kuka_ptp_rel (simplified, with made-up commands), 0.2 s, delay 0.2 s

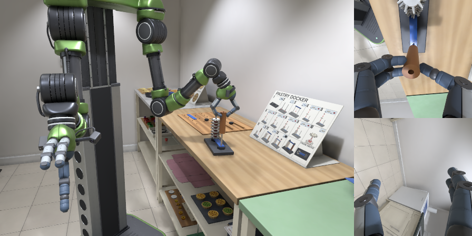R joints 35 9 121 0 -106 -1, 533 -536 227, 74 -50 -45, 38 -25 89, 126, tips 0 -75 146, 12 74 147, -12 74 147. L joints 6 4 130 -19 -100 -156, 468 291 180, -2 -3 -100, 78 62 -4, 20, tips 0 18 129, 12 -19 130, -12 -18 130. Torso joints 676. Base. Camera 976 -742 482, -58 77 -26, 80 61 1

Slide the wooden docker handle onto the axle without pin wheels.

R: PTP_REL {A1 -0.04, A2 0.03, A3 -0.06, A4 -0.03, A5 0.02, A6 0.02}
L: PTP_REL {A1 0.02, A2 -1.14, A3 -1.53, A4 0.02, A5 2.51, A6 0.85}
L: GRIP(4.5)
